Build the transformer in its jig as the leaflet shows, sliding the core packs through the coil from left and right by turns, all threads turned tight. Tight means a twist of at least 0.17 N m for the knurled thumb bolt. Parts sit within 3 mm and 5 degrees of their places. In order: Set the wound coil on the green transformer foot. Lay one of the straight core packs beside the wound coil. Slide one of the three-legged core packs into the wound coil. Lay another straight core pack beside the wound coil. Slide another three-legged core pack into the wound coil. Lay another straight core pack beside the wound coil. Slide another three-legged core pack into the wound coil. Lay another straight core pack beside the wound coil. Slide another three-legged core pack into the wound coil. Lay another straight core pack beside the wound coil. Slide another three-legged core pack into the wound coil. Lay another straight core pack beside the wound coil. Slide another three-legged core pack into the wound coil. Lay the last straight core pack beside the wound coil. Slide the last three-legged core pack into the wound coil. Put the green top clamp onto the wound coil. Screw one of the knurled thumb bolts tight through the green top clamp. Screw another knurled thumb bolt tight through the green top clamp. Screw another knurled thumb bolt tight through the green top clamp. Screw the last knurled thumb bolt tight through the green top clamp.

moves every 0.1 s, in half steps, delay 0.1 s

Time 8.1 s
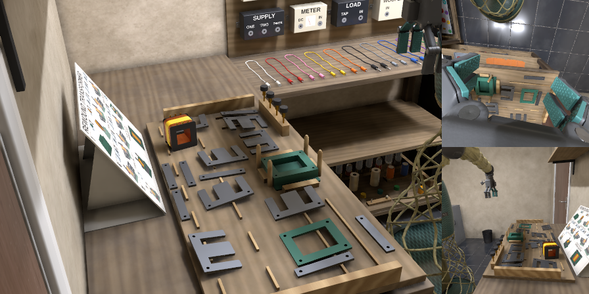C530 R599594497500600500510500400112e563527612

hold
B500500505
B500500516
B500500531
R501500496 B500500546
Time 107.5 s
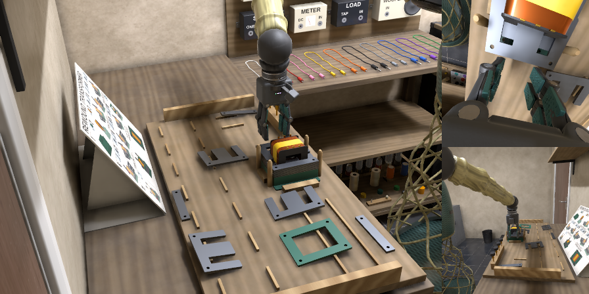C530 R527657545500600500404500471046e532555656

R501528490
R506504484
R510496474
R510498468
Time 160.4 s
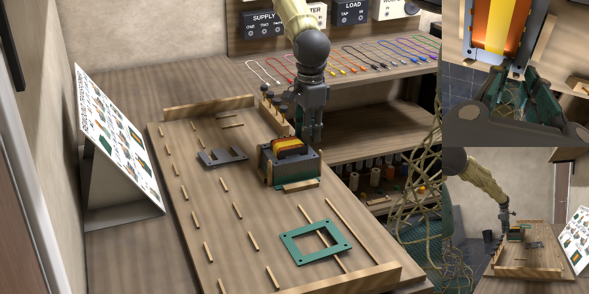C530 R548654534500600500472500596026e531549643

R499426499
R494414497501504499521e514470521
R467444500500526494500
R435492503498552493500
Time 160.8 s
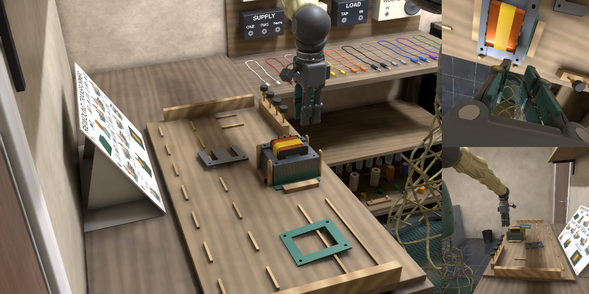C530 R545638534501600499479501598040e534543648

R418522503497564492500
R418528503497564492500
R419528502495564493500
R419528502493564493500
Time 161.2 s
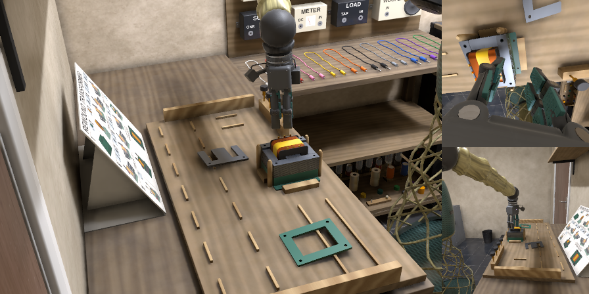C530 R529643535507600496522502598047e533546650

R419530502491564495500e495526517
R418532503493564496500e495524512
R418530503491566498500e496520510
R419530502490564499500e496520507
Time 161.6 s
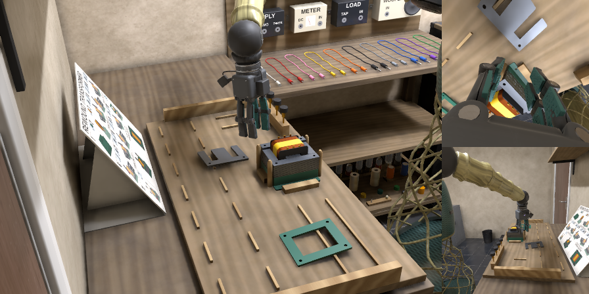C530 R511650535507599487565505576047e532551652

R422530502492562500500e496518504
R429532503492556500500
R453532500494534500500
R480528501
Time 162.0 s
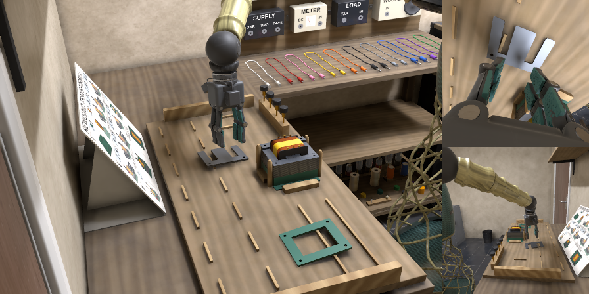C530 R495657536501598480591507541047e531555653

R496516499500502503500
R501506499
hold
hold
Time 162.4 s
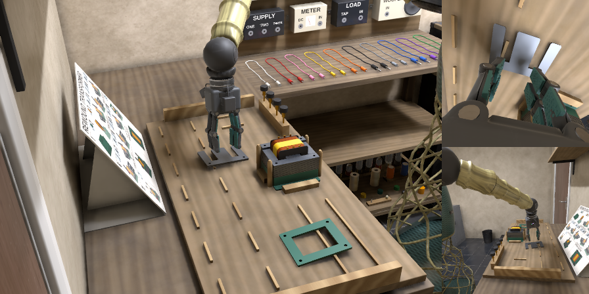C530 R494660536500598479592508539047e531557652

R501512499
R503526500
R503532500
R501526499
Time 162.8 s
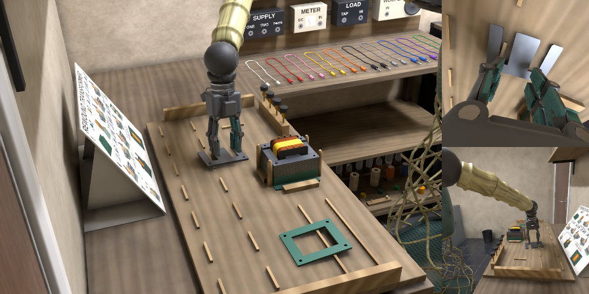C530 R494665536500598480592508539047e530559651

R501520499
R501516499
R500510500
hold
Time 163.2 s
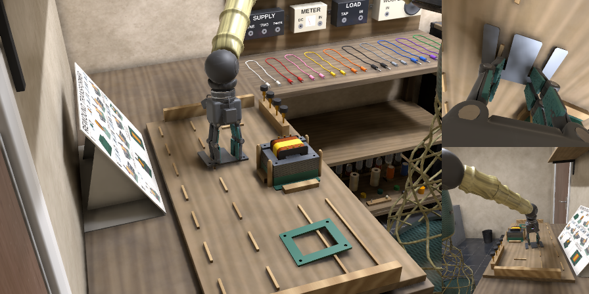C530 R494668536500598480592508539047e529560650

hold
R501498499500500500482
hold
hold
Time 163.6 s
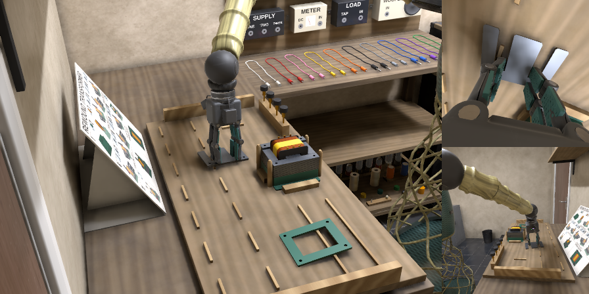C530 R494668536500598480592508539039e529560650

hold
hold
hold
R500482500
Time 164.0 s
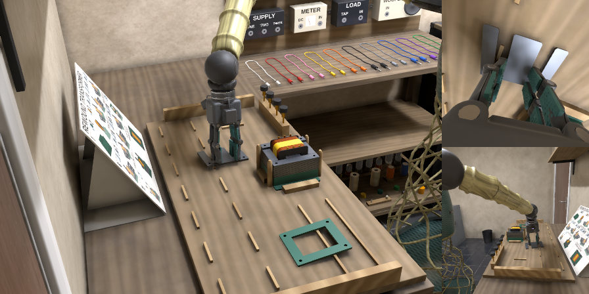C530 R494668536500598480592508539039e529560650

R501460499
R510430493501502499500
R521410484
R533410468501502499500
